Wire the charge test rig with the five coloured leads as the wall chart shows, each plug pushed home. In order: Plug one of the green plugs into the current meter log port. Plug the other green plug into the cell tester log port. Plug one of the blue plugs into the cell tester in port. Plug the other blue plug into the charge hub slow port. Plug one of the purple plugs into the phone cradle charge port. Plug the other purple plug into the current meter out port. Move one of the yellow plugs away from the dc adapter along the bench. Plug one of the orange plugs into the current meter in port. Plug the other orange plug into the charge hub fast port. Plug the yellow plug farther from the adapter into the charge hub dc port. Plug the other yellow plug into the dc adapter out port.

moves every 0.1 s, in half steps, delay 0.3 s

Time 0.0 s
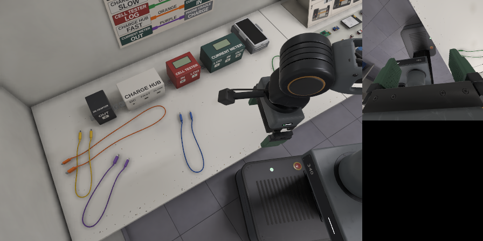C566 R542617299499600500486500599094e625559284

hold
R500494500
R500480500e500482500
R500464500e500464500
R500454500e500456500
R500452500e500458500
R500454500e500460500
R500462500e500460500
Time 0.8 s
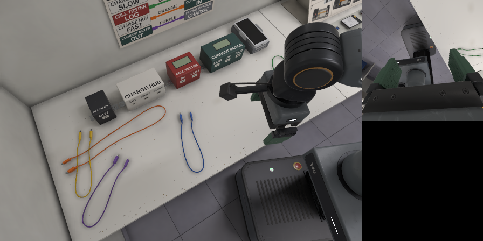C566 R542611299499600500486500599094e625556284

R500474500e499460501
hold
hold
hold
hold
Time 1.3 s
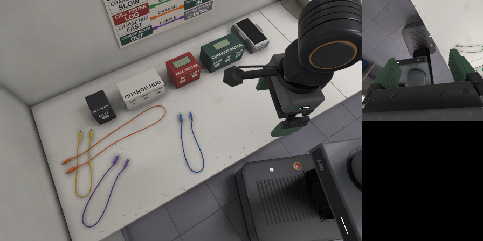C566 R542601299499600500486500599094e625544284

hold
R504512516500490500460
R510528533500480497460
R517544554500468497460
R521556567500460500500
R522562574500456500460
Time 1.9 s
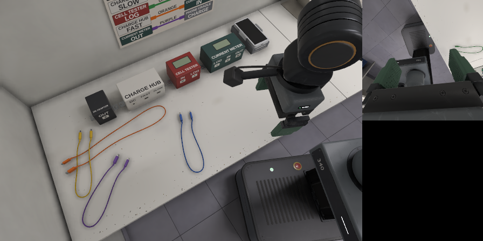C566 R542602300499600500483500599094e625544284

R522564576500452500460
R524564575500452500461
R524564575500454500500
R524562575500454500500
R522564576500454500500
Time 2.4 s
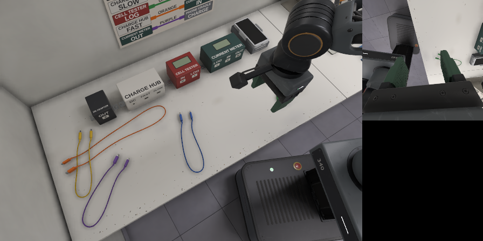C566 R547617318500600499448501585060e622544287

R522564576501454501500
R522564576501452501500
R522564574500452500500
R521564575501454499500
R521562575503454500500
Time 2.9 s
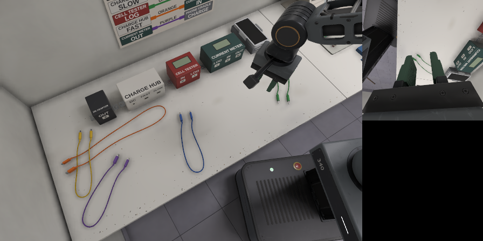C566 R553635339500600499416500555030e614547296

R521560569501456501500
R515546555500466500500
R510530535500478500500
R504514518
hold
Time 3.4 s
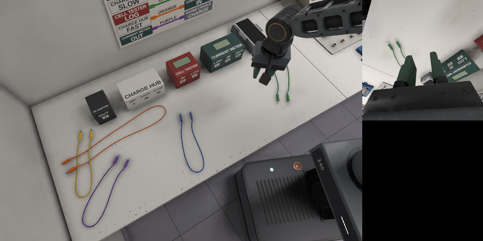C566 R559653360500600500401500513030e607553310

hold
R499500499500498500500
hold
R500500500
R503500500500502500489
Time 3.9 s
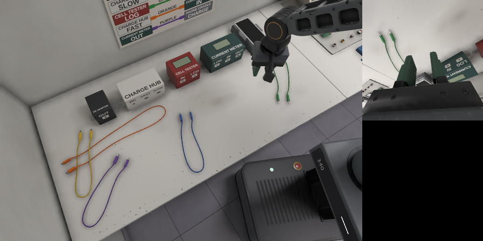C566 R561657365500600500400500504030e605556315

R520510500
R540524500
R564540502500502500500
R581552502
R588556500500502500500
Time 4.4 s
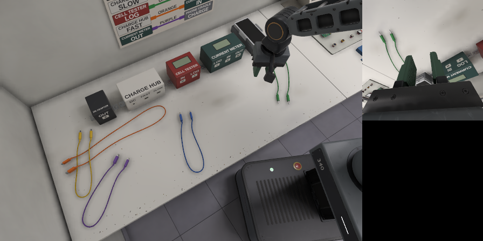C566 R562658365500600500400500503030e606556315

R583552502
R565540500501502499500
R544528499501502499500
R521514499
hold
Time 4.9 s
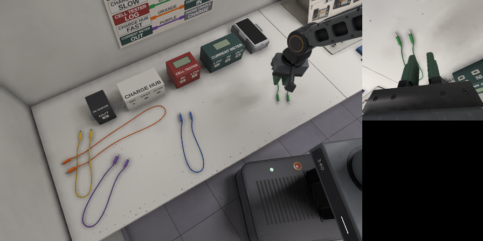C566 R583671366500600499400500505019e611556320

R500500500
hold
R500502500500500500497
R500518500500500500496
R500538500
R499558501
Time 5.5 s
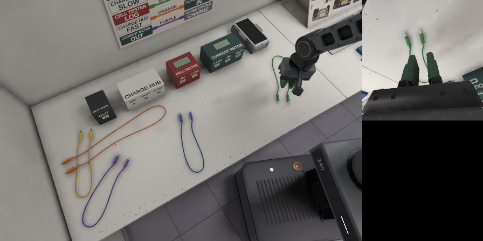C566 R589675366500600500400500506019e612557322

R499572501
R500568500500498500500
R501554501
R501538501
R500526500501500501500
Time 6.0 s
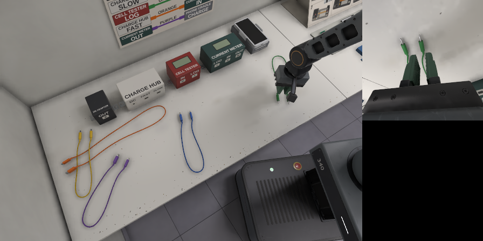C566 R589687366500600500400500506015e608564329

hold
hold
R500502500
R500502500500500500497
hold
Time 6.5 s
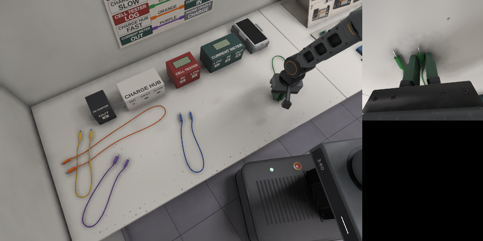C566 R589697366500600500400500505015e606570335

hold
hold
R500502500499500499497
hold
hold
R500504500
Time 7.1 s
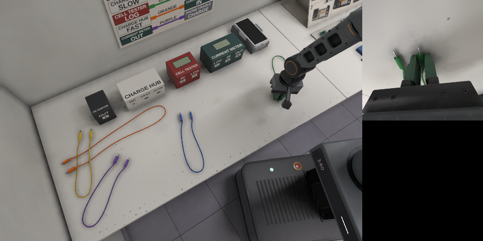C566 R589697366500600500400500505010e606570335

R500506500
R500510500
R500512500
hold
hold
R500512500499500499497
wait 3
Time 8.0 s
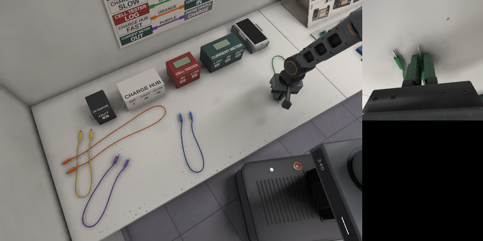C566 R589697366500600500400500505009e606570335

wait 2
R500502500
R499482501499502499500
R492454506500510500500
R479428510500520500500
R472426514500526500500
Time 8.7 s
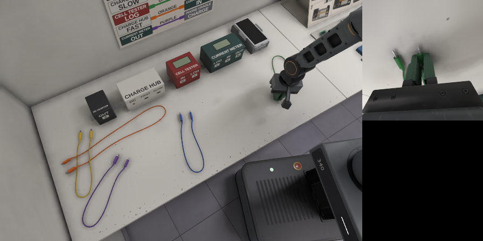C566 R589697366500600500400500505009e606570335

R470440515500532500500
R470458515500540500500
R466472517500550500500
R465486518499560499500
R463494520500568500500
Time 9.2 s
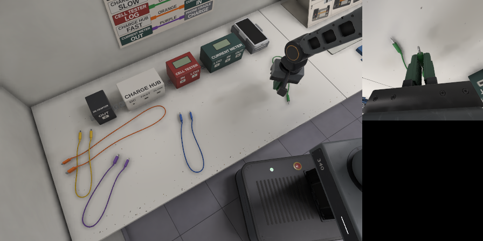C566 R584681369500600500403500524009e608562326

R462500521500570500500
R462500518500572500500
R462502518500572500500
R462500518501572499500
R463500520501572499500
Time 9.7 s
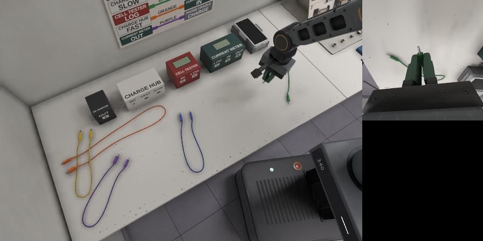C566 R574676374500600500433500574009e604564327

R463500520501570501500
R463500520501570501500
R462502518500572500500
R462502518500572500500
R462500518500572500500
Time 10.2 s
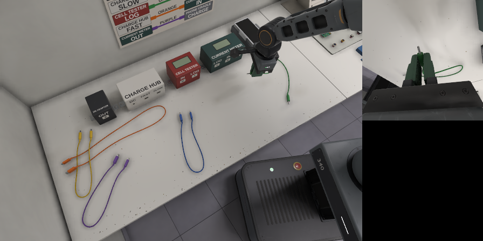C566 R563676379500600500495500600009e599569329

R462500518500572500500
R462500518501572501500
R465500518503566500500
R472500514500554500500
R482500510500538500500
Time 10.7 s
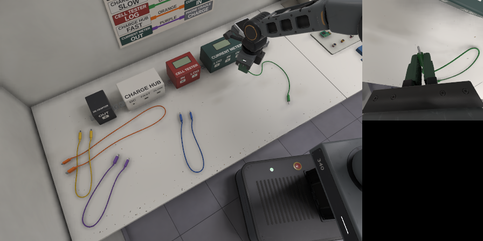C566 R553676384500600499559500580009e594575332

hold
R499500501
hold
R500500500500500500500
hold
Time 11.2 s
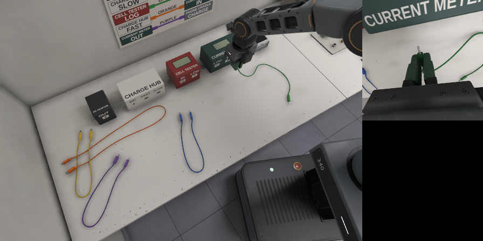C566 R546676387500600500588500548009e591580333

hold
R487510499
R475520497
R463530497
R459534498
R466534500
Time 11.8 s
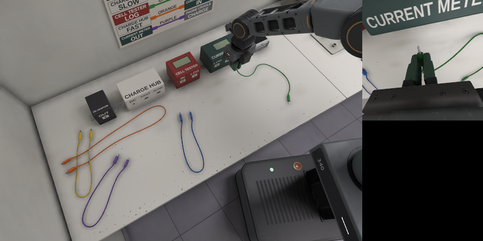C566 R544678387500600500588500548009e590581334

R477528500
R486518503
R490510507
R493506510
R493502513
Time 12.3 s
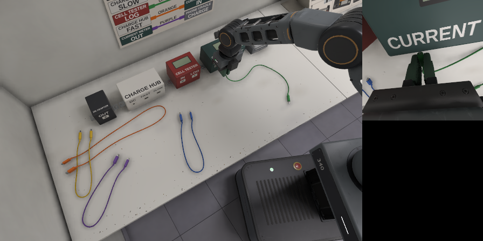C566 R536686387500600500587500549009e584590335

R494500511
R494498511
hold
R497498506
hold
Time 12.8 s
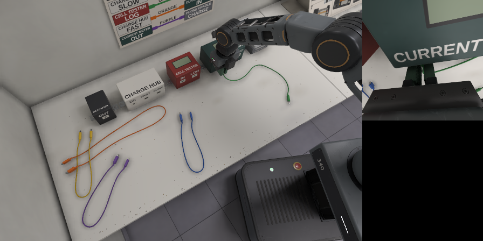C566 R534687389500600500587500548009e583594336

hold
R494498508
R491498514
R490498518
R489498520
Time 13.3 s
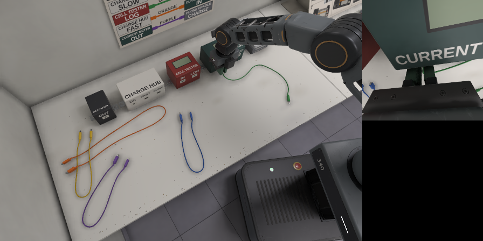C566 R533687390500600499587500548009e583595337

R490498516
R491498514
hold
hold
R497498506
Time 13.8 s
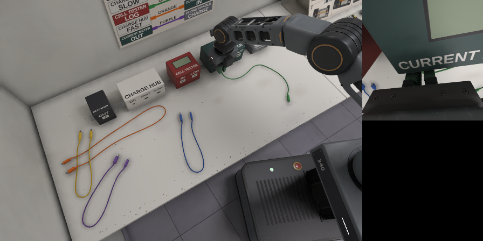C566 R533687392501600498587500549009e582599338

R500498500
hold
R499498501501500501512
hold
hold
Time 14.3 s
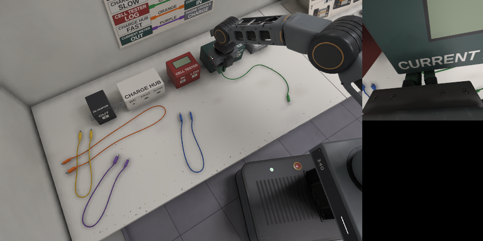C566 R533687392500600499587500549009e583597337

hold
hold
hold
R500478500
R503456500500498500500
R516448493500484500500
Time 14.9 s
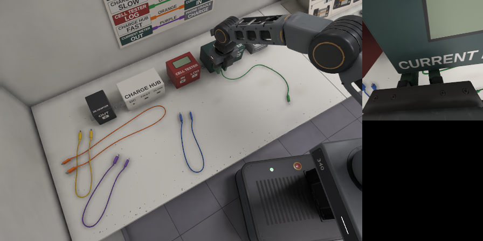C566 R532687392500600500587500548021e583597337

R533454487500466500500
R548470480500446500500
R559488475499432499500
R564496473499428499500
R567498473500426500500
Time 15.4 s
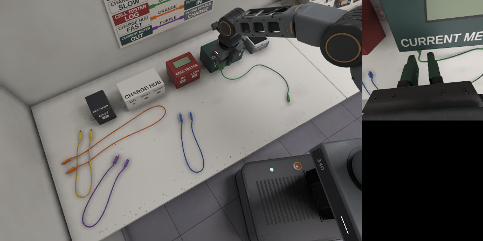C566 R537676390500600500577500564021e588584334

R567500473500426500500
R567500473499426499500
R564498473499426499500
R567498473499426499500
R567500473500426500500
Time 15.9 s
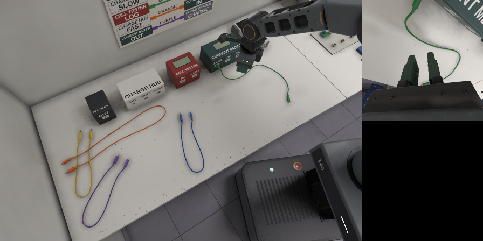C566 R554676383500600501525500597021e595574331

R564500473500426500500
R564498473499426499500
R565498475499426499500
R567500473499426501500
R565500472499426501500
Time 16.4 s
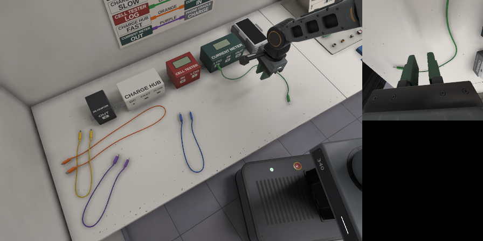C566 R572676376500600501456499590021e604565327

R564500473500428500500
R562500475499428499500
R555498479499438499500
R542498483500454500500
R521500490500474500500
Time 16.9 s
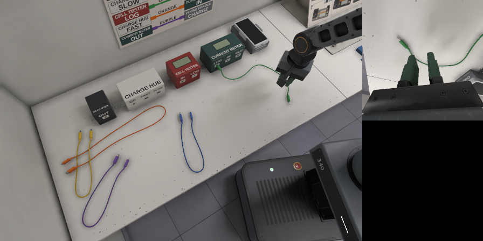C566 R590676369499600500408499540021e613558324

R506500497
hold
hold
R500518500500500500497
R500538500500498500496
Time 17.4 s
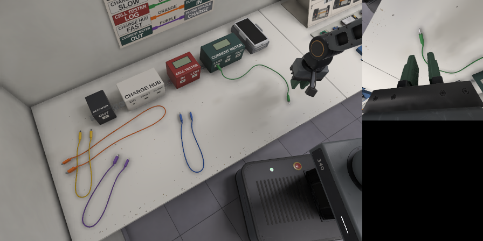C566 R599676365500600500400500505021e617556322

R500558500
R501570499
R501566499500498500497
R500552500
R500538500
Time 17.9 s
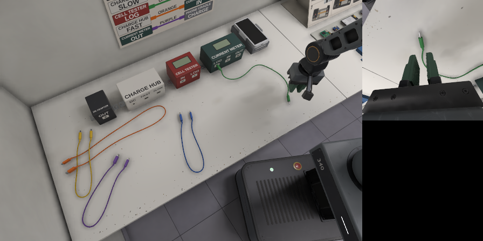C566 R600683365500600500400500504017e615560327

R500524500
R500510500
hold
R500504500500500500497
R500502500500500500496
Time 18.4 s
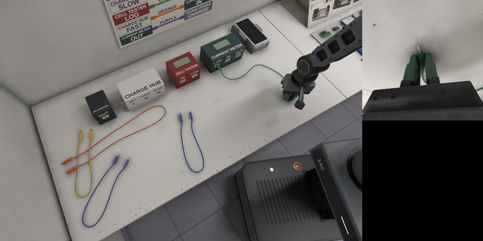C566 R600697365500600499400500503014e612569336

hold
hold
R501504499500500500497
R501506499
R501508499
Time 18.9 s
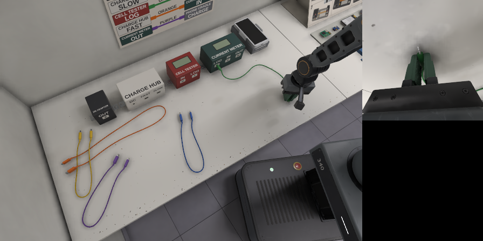C566 R600697365500600500400500503010e612569336

R501512499
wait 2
R501512499499500499497
hold
R500502500500500500504
R497482500499502499500
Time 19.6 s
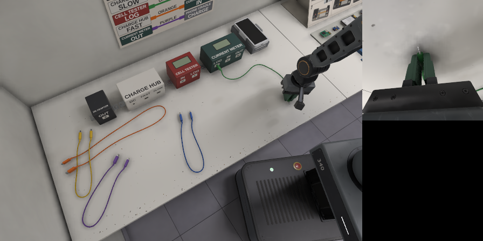C566 R600697365500600500400500503009e612569336

R489452503499510499500
R475426503500520500500
R465424504500528500500
R463440506500532500500
R455458508500540500500
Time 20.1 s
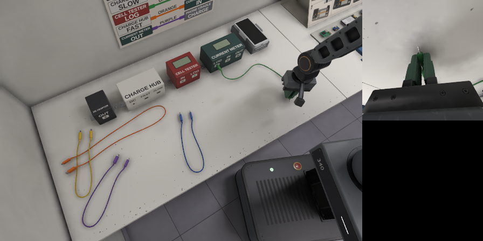C566 R598690366500600500400500509009e612566333

R442474510500554500500
R434486510500564500500
R429496511500570500500
R428500513500572500500
R426502511500572500500
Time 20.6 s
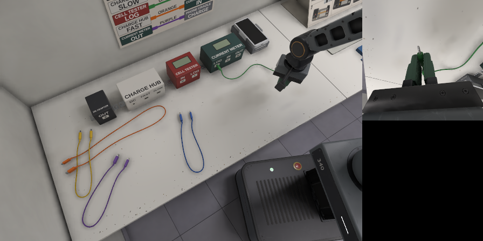C566 R584677367500600500412500548009e610559324

R428502510500572500500
R429502511501572501500
R428500513503572500500
R426500511500572500500
R428500510500572500500
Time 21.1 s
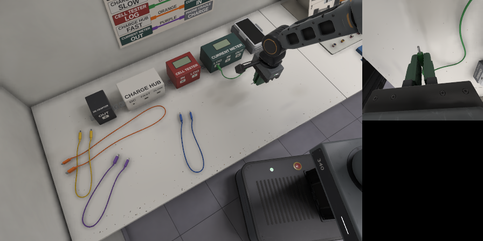C566 R564676370500600500462501593009e601564325

R429502511501572501500
R426502511501574501500
R426500511500572500500
R426500511500572500500
R426502511501574501500
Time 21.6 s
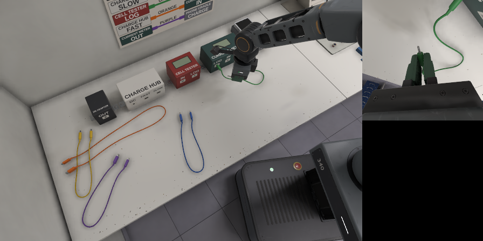C566 R544677373500600500530500595009e591573326

R435502511501566501500
R449500508500552500500
R467500504500534500500
R484500501
hold
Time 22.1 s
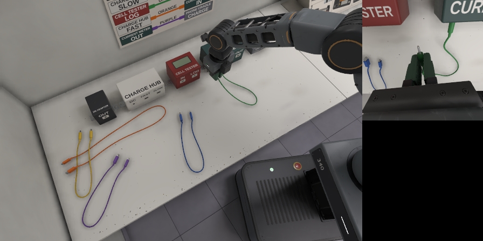C566 R524677376500600499584500554009e580587328

hold
hold
R490508496500500500490
R479520493
R469530489
R465534487
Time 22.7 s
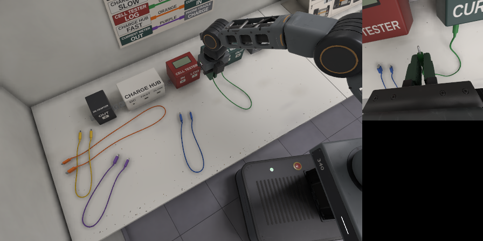C566 R522677376500600500588500548009e579588328

R469534491
R479530499
R486518503501500501500
R490508507
R493504510
